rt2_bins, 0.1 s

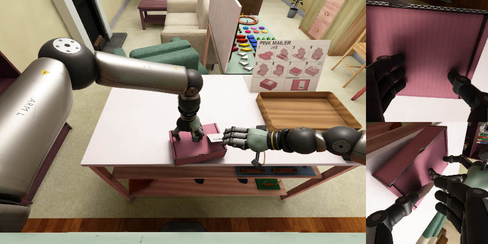R 450 -179 958, 36 71 -60, 4 63 77, 24, tips 0 -22 145, 23 19 146, 0 20 147, -23 19 146. L 515 -22 889, 4 0 -100, -19 98 -1, 65, tips 0 42 145, 23 -41 146, 0 -41 146, -23 -41 146. Base. Head 0 52. Camera 127 -3 1487, 62 0 -78, 0 -100 0

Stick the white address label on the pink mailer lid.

0 130 132 128 128 128 123 206 128 128 128 128 128 128 128 128 128 128 128 128 132 130 128 127 128 123 124 128 128 128 128 128 128 128 128 128 128 128 128 128 128 128 128 128
